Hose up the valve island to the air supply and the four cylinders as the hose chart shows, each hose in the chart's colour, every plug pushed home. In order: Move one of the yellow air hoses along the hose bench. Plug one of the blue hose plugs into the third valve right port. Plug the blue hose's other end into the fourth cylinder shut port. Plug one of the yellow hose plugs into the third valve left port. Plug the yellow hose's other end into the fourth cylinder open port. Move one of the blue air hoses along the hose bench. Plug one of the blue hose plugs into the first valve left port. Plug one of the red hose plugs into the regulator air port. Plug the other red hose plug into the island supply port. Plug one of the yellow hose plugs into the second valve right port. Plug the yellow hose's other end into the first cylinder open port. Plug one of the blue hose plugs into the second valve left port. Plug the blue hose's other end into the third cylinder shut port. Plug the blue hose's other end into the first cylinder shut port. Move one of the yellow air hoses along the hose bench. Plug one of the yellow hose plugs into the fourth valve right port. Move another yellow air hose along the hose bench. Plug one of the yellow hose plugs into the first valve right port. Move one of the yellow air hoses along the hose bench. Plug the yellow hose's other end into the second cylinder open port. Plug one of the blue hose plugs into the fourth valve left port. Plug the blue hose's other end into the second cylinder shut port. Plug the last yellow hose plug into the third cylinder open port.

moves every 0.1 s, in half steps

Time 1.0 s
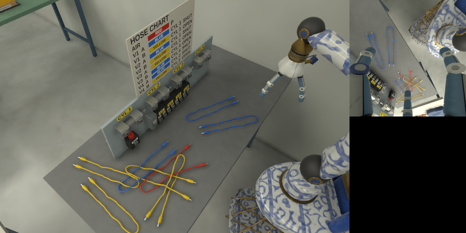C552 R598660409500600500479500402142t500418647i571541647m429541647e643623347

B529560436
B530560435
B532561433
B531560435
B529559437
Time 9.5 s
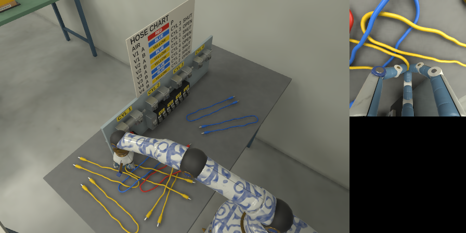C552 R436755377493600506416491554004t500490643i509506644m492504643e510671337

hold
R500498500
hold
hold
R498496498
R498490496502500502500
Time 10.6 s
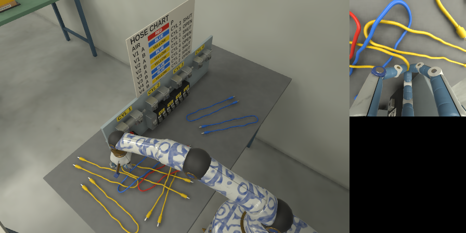C552 R434747374488599509417485554004t500490643i509506644m493504644e512664332

R488446482508500510500
R488444486506500508500
R490440488506500508500
R490438490508500508500
R490436490508500510500
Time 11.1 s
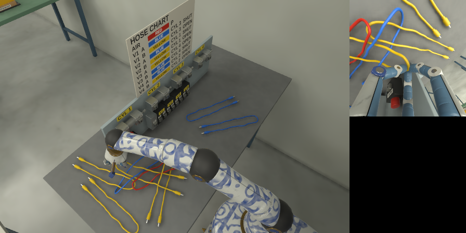C552 R430730370479596517419473552004t500490643i509506644m493505644e517655327

R492440492506500510500
R494444494506500508500
R494450494506500506500
R494458494504500506500
R496472496502500504500
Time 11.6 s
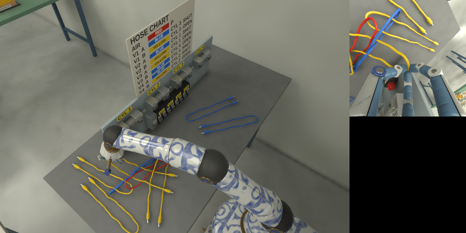C552 R428716368471593522421464550004t500490643i509506644m493505644e521649323

R498482498502500502500
hold
R500496500
hold
hold
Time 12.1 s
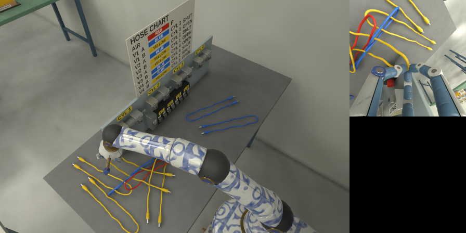C552 R428713368470593523422463550004t500490643i509506644m493505644e521648323

hold
R502494498
R504486498
R508476496
R510466496502500502500
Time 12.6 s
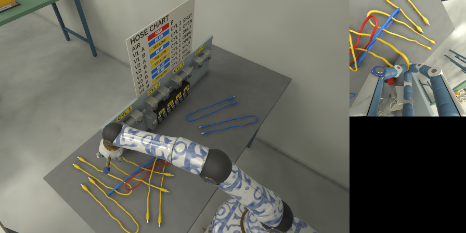C552 R429710367470593523422462550004t500490643i509506644m493505644e522647322

R514454494
R516446492502500502500i477485482
R516440492502500502500
R518438492502500502500
R518438492502500502500
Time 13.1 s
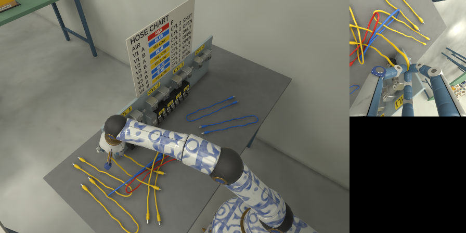C552 R433694365468591525423459549003t500490643i509506643m493505644e528641320

R518438492502500502500
R516438492502500502500
R516436492502500502500
R518438492502500502500
R518440492502500502500
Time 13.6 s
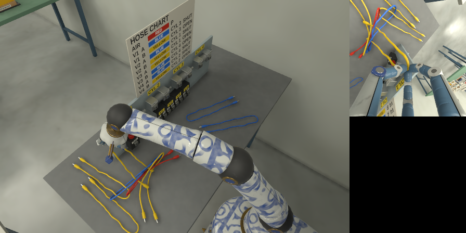C552 R438677363465590527424456548003t500490643i509506643m493505644e534637318

R516438492502500502500
R516438492502500502500
R518440492
R518442492502500502500
R514452494
